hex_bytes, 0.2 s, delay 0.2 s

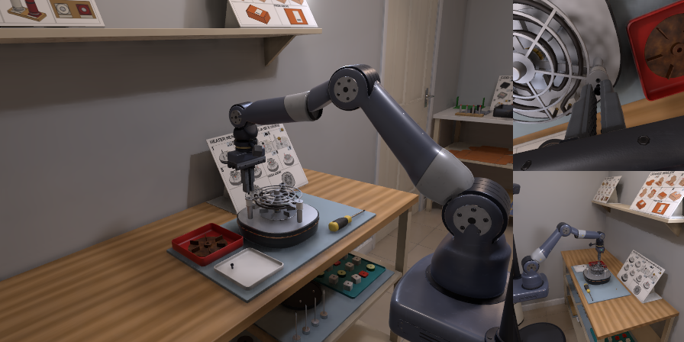R -46 398 1049, -1 100 0, -76 0 -65, 8. Base. Camera 571, -2 31 95, 100 5 0

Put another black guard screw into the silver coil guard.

804801841800800800FFF800800800
